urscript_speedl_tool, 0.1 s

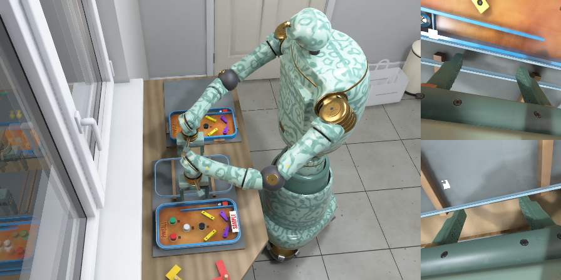R -85 1389 1144, -1 100 1, -99 0 -10, 84. L -64 1390 932, 1 100 -1, -99 1 -10, 84. Base. Camera 1425, 0 75 66, 100 0 0

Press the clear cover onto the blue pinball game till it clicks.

speedl(in_tool([-0.015, -0.004, -0.113, 0.00, 0.00, 0.00]), a=5) # right
rq_move(61) # right
speedl(in_tool([-0.013, -0.001, -0.110, 0.00, 0.00, 0.00]), a=5) # left
rq_move(60) # left
set_base([0.000, 0.000, 0.00])
